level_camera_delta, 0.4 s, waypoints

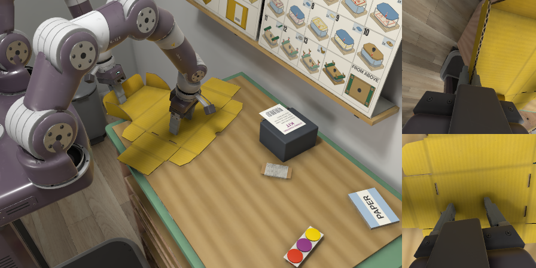R -109 787 937, -23 96 14, 51 0 86, 70. L -327 810 1103, 21 97 -14, 78 -26 -57, 7. Base. Camera 814, -4 67 74, 100 6 0

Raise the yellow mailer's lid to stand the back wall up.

R499507500500500501501 L507513496488500482494 B500500500
